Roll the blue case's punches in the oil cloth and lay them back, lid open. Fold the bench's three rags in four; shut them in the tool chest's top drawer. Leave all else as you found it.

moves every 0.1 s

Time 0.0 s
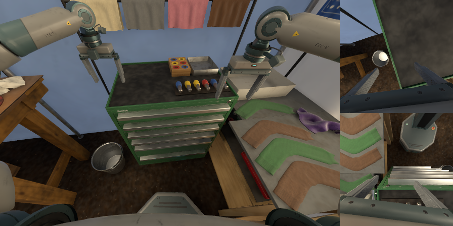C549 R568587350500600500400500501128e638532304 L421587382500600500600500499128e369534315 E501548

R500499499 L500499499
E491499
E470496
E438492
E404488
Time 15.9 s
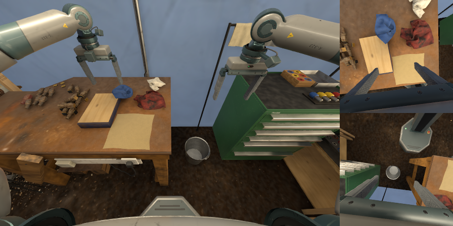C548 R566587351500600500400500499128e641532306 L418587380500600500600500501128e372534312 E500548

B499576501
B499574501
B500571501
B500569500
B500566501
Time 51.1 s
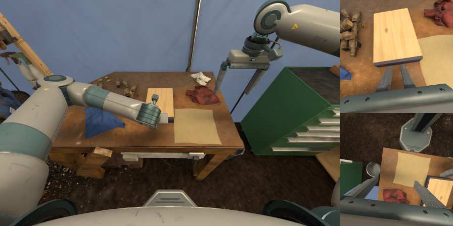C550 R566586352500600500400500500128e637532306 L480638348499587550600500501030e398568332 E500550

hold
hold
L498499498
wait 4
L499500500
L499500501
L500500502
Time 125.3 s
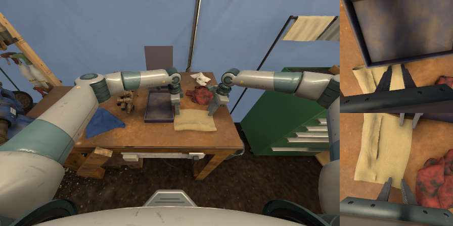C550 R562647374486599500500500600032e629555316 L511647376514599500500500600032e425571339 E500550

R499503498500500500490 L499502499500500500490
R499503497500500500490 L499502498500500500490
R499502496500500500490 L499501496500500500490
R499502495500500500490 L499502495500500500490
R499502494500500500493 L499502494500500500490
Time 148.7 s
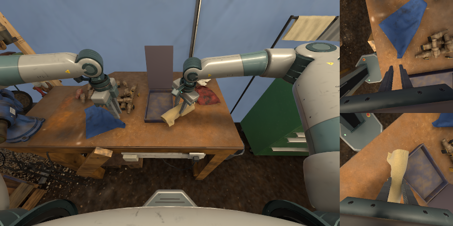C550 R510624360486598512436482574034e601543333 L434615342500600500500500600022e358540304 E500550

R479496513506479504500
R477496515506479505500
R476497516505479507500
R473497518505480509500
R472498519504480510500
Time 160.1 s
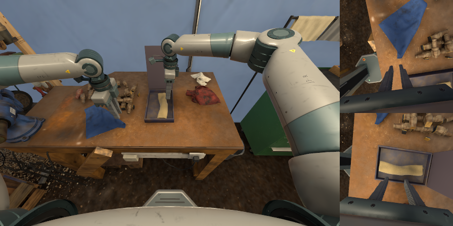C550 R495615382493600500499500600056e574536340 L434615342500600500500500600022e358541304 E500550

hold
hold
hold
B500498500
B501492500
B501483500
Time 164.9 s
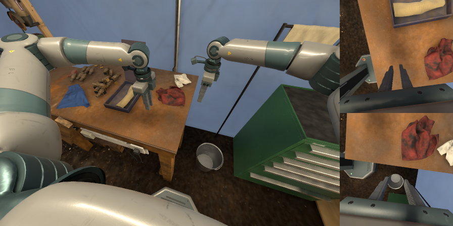C550 R542615376493600502531500595056e604536312 L471615356500600500531500595022e387540343 E518550

R496503502500508500500
R492506505500514500500
R489508508500519500500
R487510509500522499500
R485511509500523499500
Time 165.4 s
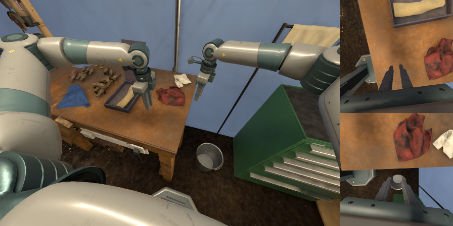C550 R538618379494600503550500587038e600537314 L471615356500600500531500595022e387541343 E518550

R485511510500524499500
R485512510500524500500
R486512510500525500500
R486512509500524500500
R486511510500524499500
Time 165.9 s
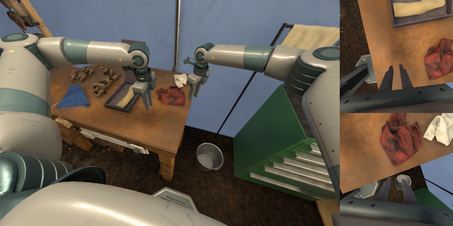C550 R532623383496600504575501566038e592540317 L471615356500600500531500595022e387540343 E518550

R486511510500524499500
R486511509500524499500
R487512509500525500500
R489512508500525500500
R490513507501524500500
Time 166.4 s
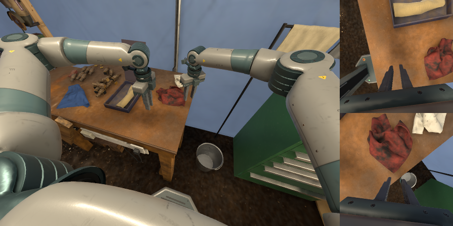C550 R527628387498600504592500538038e584543320 L471615356500600500531500595022e388540343 E518550

R491513507501524500500
R491513507501524500500
R491513507501524500500
R492513506500524500500
R491514506500524500500
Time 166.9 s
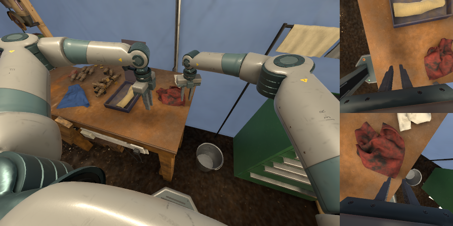C550 R523633390500600505600500507038e577546321 L471615356500600500531500595022e388540343 E518550

R492514506500525500500
R491514506501524500500
R492514506501522500500
R494515504501518500500
R496516503501513500500
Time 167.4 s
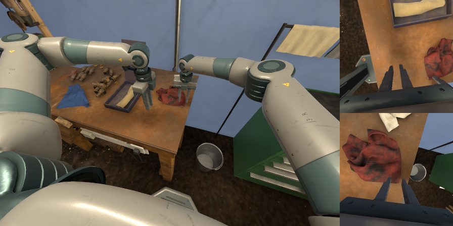C550 R520639393501600505598500478038e570550323 L471615356500600500531500595022e388540343 E518550

R498518501
R499518500500504500500
R500517499
R500513498
R501508498
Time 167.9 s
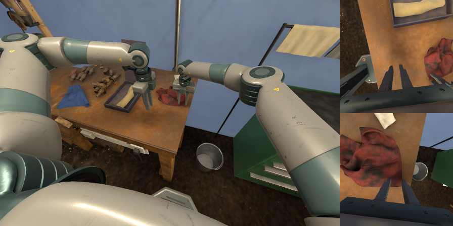C550 R520646393501600505596500473038e567555323 L471615356500600500531500595022e388540343 E518550

R501503498
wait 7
R501499498
R501501498
R501502498
R501503498
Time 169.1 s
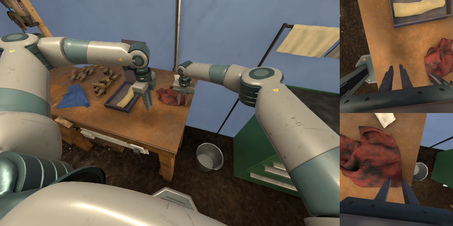C550 R520647393501600505596500473038e567556323 L471615356500600500531500595022e388540343 E518550

R501503498
hold
hold
hold
R501503498500500499490
R501503498500500499490
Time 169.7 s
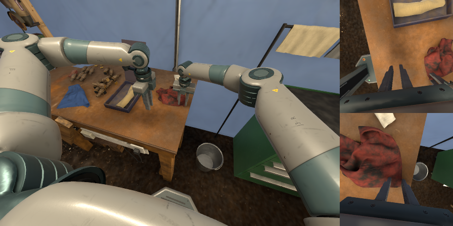C550 R520647393501600505596500473029e567556323 L471615356500600500531500595022e388541344 E518550

R501502498500500500490
R501502498500500500490
R501502498500500500490
R501502498500500500491
R501502498500500499491
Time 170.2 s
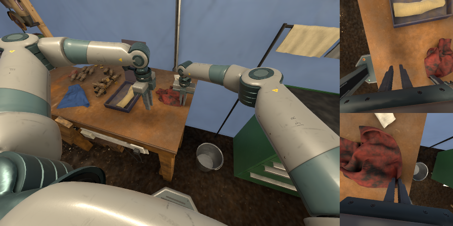C550 R520647393501600505596500473007e567556323 L471615356500600500531500595022e388541344 E518550

R501502498500500499495
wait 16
R501503498
hold
R501502498
hold
hold
hold
hold
hold
hold
hold
hold
hold
hold
hold
hold
hold
R501503498
hold
R501502498
hold
hold
hold
hold
hold
hold
hold
hold
hold
hold
hold
hold
hold
R501503498
hold
R501502498
hold
hold
hold
R501500497 L495499502500503500518
R501497496501500500500 L487499506500507500500
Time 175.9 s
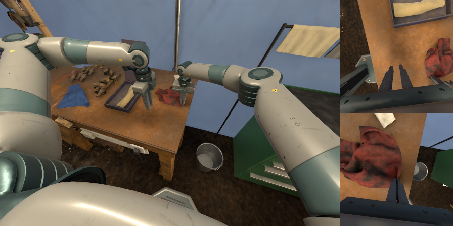C550 R520647393502600505596499473003e567556323 L471615357500600500531500595023e388541343 E518550

R501493495 L476499512500512500500
R500488493501499500500 L467499516500515500500
R500485490 L465499519500518500500
R499485485500498501500 L467499522501520500500
R497488477499497501500 L475499526501521500500
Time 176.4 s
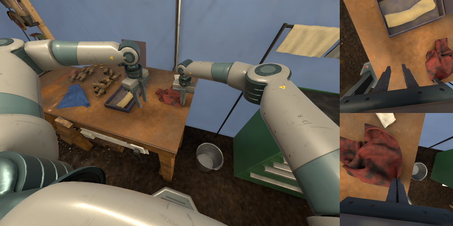C550 R520643391502600506596500474003e571552323 L460615363500600499549500587040e379542337 E518550

R496491468498496501500 L484499530501522500500
R494493461498495501500 L493499533500522501500
R493494457498495501500 L497499534500523501500e511497508
R492495455498494501500 L499499534500523501500
R491495454497494500500 L500499534501523500500
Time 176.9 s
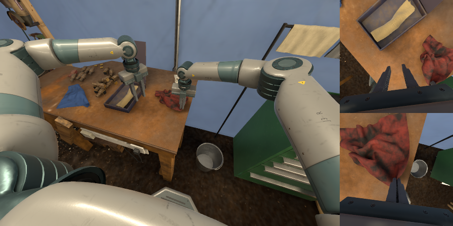C550 R517641377500600504598500480003e579547321 L456615375500600499573501569040e380542338 E518550

R491495453497494500500 L501499534501522500500
R491496453497495500500 L503500534501522500500
R491497453498496501500 L508500533502520500500
R490498453498497501500 L513501532503519500500
R489499452 L519501531504517500500
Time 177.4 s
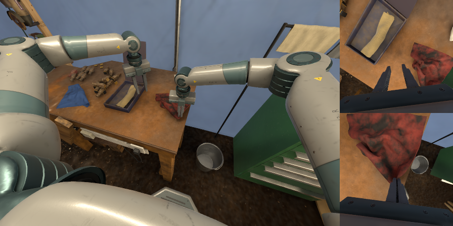C550 R514639360500600502599500486003e584543320 L457615389500600500589500546040e386542342 E518550

R488500451499499500500e502493499 L522502530504516500500
R488501451e499494500 L525502530504515499500
R487501451e499495500 L526502530504515499500
R487501452e496497501 L526502530505515499500
R488501453e495497501 L526503528505515500500
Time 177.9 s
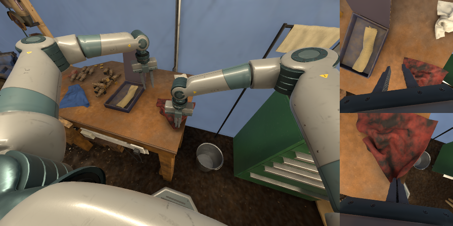C550 R509640342500600501599500487003e585541319 L466616401501600504596497526040e396543348 E518550

R490501459 L523502524504513500500
R492501466 L518502519503510500500
R495500478 L512500512
hold
L503499502501501500500
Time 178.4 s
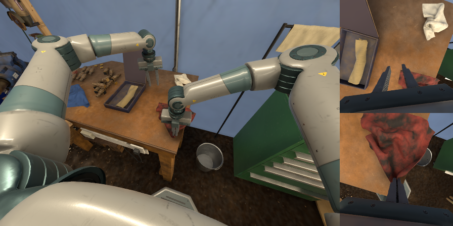C550 R505641330500600501599500487003e583540320 L472617408502600508599497514040e403544351 E518550

hold
hold
hold
hold
hold
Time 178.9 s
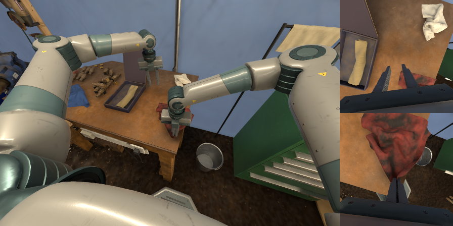C550 R505641330500600501599500487003e583540320 L472617409502600508599497513040e403544351 E518550

L500498498
hold
hold
L501498498
hold
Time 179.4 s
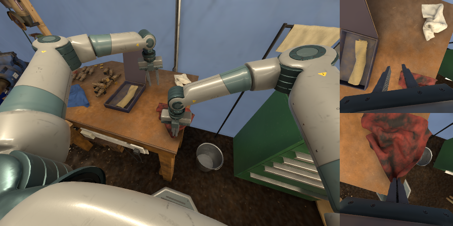C550 R505641330500600501599500487003e583540320 L472617409502600508599497513040e403544351 E518550

hold
hold
hold
L502501497500497500500
L503504494500492499500
L505508491499486499500
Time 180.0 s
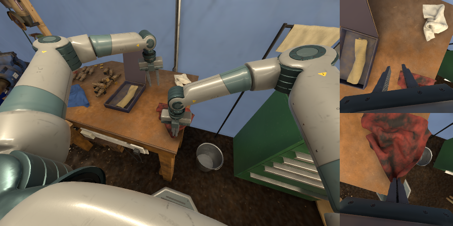C550 R505641330500600501599500487003e583540320 L473618408502600508599496516040e403544351 E518550

L506511488498480499500
L508513486498477499500
L509514485497475499500
L509515485498475499500
L509515485498474499500
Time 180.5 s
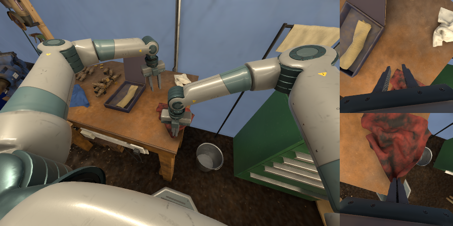C550 R505641330500600501599500487003e583540320 L476623403502600506588496547040e404547352 E518550

L509515485498474499500e505507502
L509515485497474499500e506506502
L509514485497475499500
L509515485497475499500
L509514485498475499500
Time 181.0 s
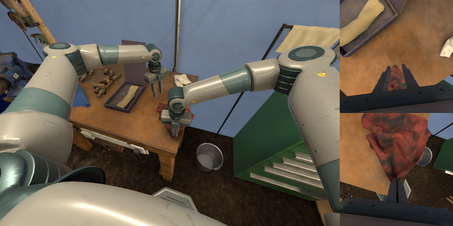C550 R505641330500600500599500487003e583540320 L479630398502600503568497574040e405550353 E518550

L509514485498475499500
L509514485498474499500
L509515485498474499500
L508515486498475498500
L508515486498476498500
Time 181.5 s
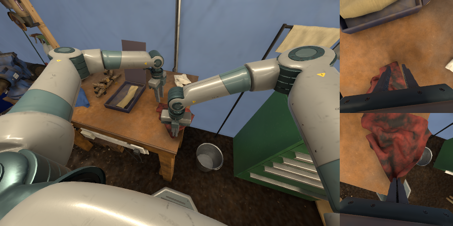C550 R505641330500600501599500487003e583540320 L482636393503600501539498592040e406553353 E518550

L507516488498480499500
L506517490498485499500
L504519494499491500500
L502520496
L501518497
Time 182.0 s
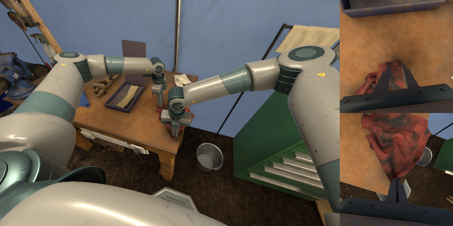C550 R505641330500600501599500487003e583540320 L484643391503600499523500597040e407558353 E518550

L501514498
hold
hold
hold
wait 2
L500500499
